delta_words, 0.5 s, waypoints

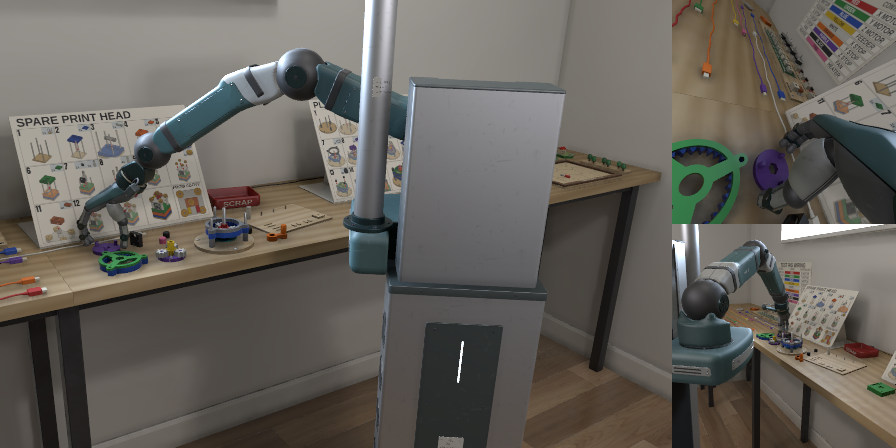R -479 535 1362, 0 100 0, -98 0 18, 68, tips 15 5 124, 24 88 125, 7 88 125. Base. Camera 558, 1 33 94, 100 -4 0

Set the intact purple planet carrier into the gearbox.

R down 11 near 1 tipaway 0 close 12t500511500i500489500m500489501 B500500500
